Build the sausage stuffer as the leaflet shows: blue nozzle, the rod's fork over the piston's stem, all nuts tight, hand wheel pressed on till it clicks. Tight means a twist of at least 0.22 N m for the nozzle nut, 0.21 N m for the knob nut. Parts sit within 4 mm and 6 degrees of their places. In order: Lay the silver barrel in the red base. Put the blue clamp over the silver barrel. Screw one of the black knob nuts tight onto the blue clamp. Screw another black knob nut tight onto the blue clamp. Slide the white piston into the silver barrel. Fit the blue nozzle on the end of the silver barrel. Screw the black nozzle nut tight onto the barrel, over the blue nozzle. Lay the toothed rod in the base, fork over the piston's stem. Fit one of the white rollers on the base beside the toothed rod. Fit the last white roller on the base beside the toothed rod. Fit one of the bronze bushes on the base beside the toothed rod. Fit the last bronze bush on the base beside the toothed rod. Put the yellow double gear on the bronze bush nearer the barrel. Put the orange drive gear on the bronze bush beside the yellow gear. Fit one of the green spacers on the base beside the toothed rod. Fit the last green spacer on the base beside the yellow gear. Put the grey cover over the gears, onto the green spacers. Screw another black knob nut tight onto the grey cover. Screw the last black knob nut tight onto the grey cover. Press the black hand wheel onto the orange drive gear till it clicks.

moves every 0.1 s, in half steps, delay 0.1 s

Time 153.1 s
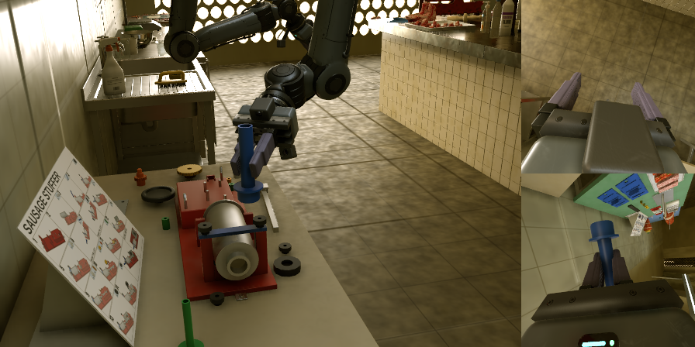C521 R479576438462537415591500459019e531482480 L554580719558577528532510406094e437561677

B500500437
B500500431
B500500429
B500500430
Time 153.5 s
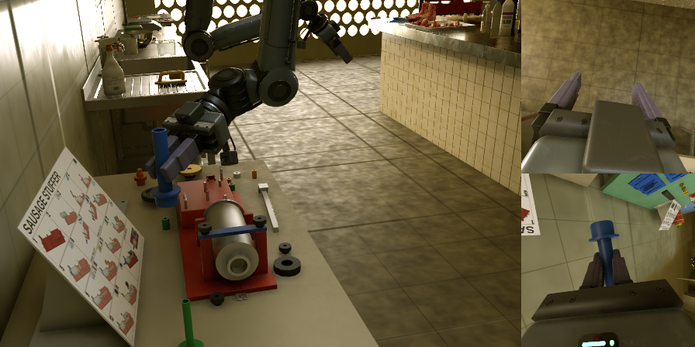C521 R447576439447537424582500443019e503482470 L572580701562577517514510401094e451561682

B500500432
B500500439
B500500448
B500500460
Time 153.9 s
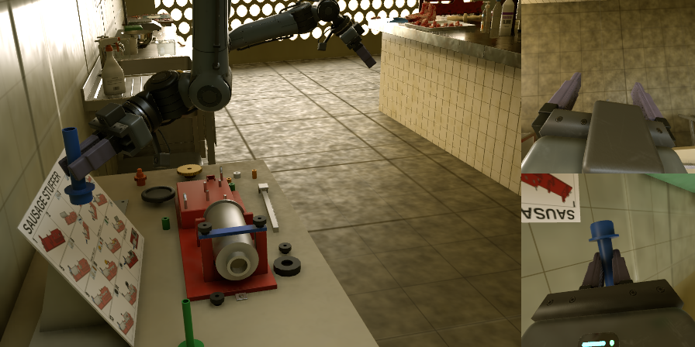C521 R414576446433537435570500428019e475482466 L587580679564577505495510401094e464561684

B500500474
B500500488
hold
hold
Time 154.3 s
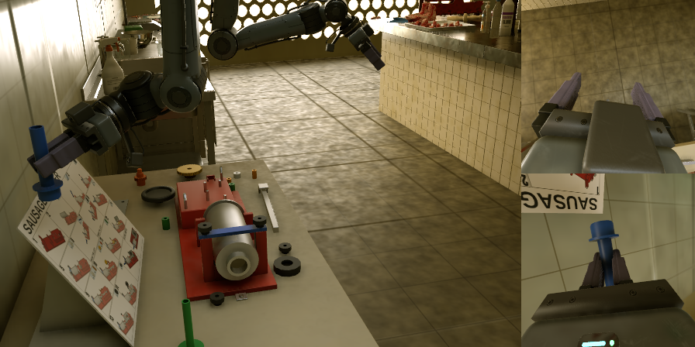C521 R406576449430537439566500425019e468481466 L590580673564577501490510401094e468561684

hold
hold
R514512502497504486500
R530526503493508472500
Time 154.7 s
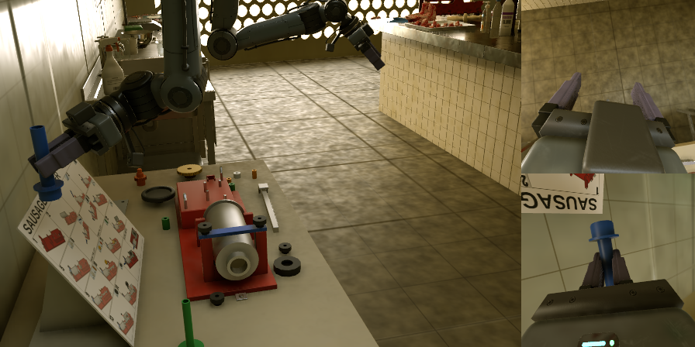C521 R408578449432541439564494424019e468481466 L590580673564577501490510401094e468561683

R547538506490512455500
R560548507488516442500
R565552507487518438500
R568552506485520437500
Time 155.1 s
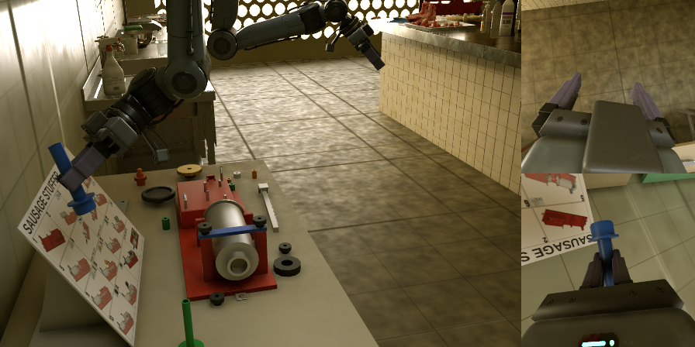C521 R421588450446561442545462419019e471474466 L590580673564577501490510401094e468561683

R568546506485522437500
R567542505487522438500
R567538502487524438500
R565536504485528440500
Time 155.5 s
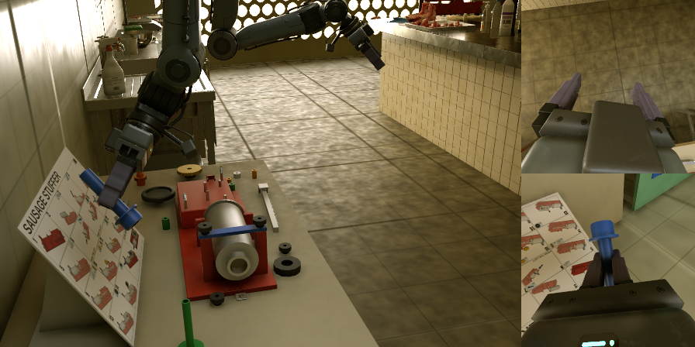C521 R436598451468575442506441420019e472470466 L590580673564577501490510401094e468561683

R565532501487530441500
R564528499488532442500
R562522498490536444500
R559520498490538447500
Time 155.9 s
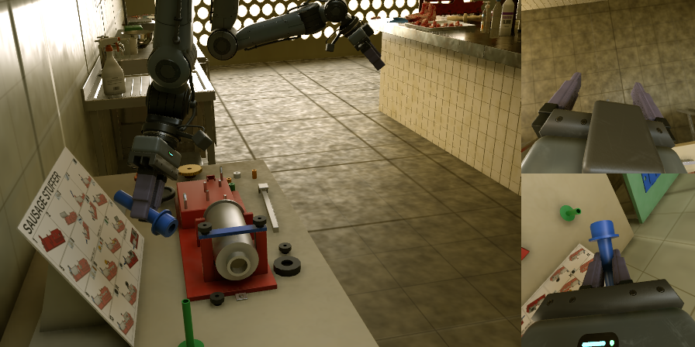C521 R450603451487580441459442430019e471471466 L590580673564577501490510401094e468561683

R555518497489538448500
R551516496490540449500
R549514494491542451500
R548514493493544452500
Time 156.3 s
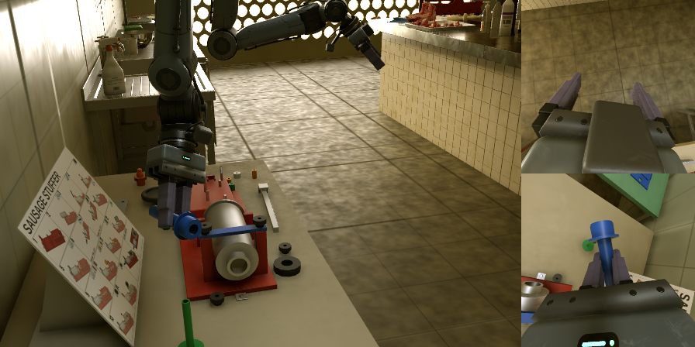C521 R460606450497579438425458450019e469475466 L590580673564577501490510401094e468561683

R541512492493546455500
R536510490494546456500
R534510490496548458500
R532512492496548461500
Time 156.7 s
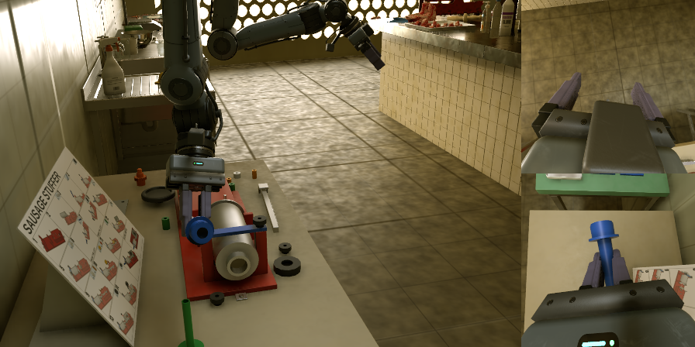C521 R469609448501576435401490487019e468479466 L590580673564577501490510401094e468561683

R528512491499550463500
R524512492500550465500
R521512492500550467500
R517514494501550470500
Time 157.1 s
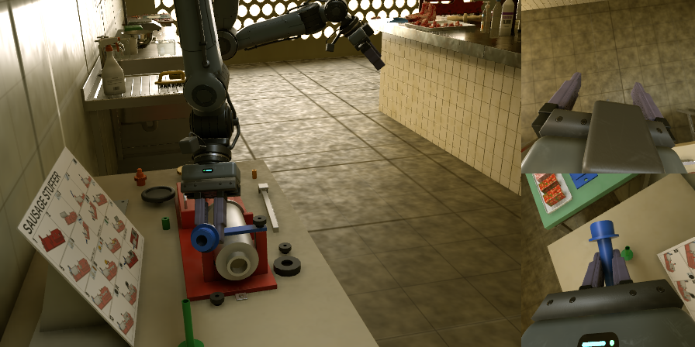C521 R474612447497576435403513520019e468481466 L590580673564577501490510401094e468561683

R514514494502550472500
R511516494503550473500
R511516497503550473500
R508516497504548476500
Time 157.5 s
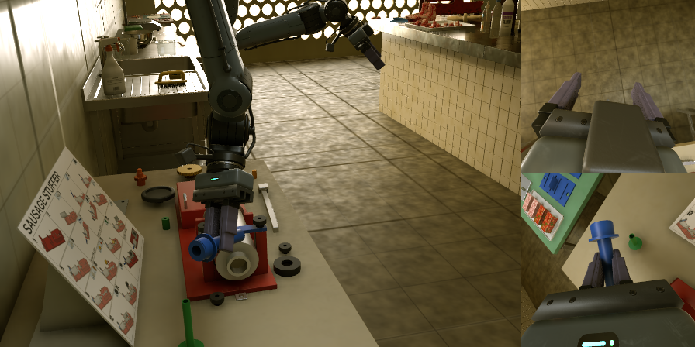C521 R477616446489580440426533558019e469485466 L590580673564577501490510401094e468561683

R507518498505548480500
R506520500507546481500
R507518501508544483500
R506518503508542486500
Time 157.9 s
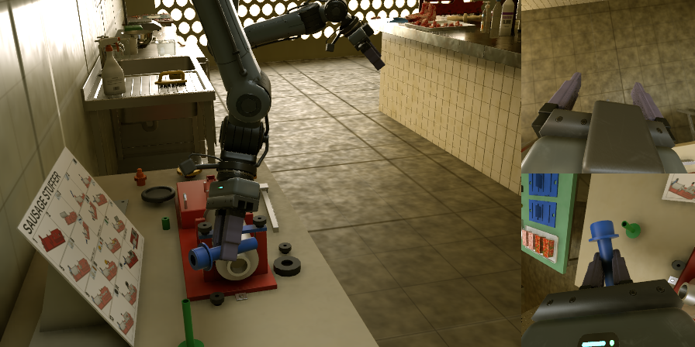C521 R478620445482584449452538579019e469488466 L590580673564577501490510401094e468561683

R503520506510540487500
R503522506510540487500
R502520507510538490500
R503520508511536491500
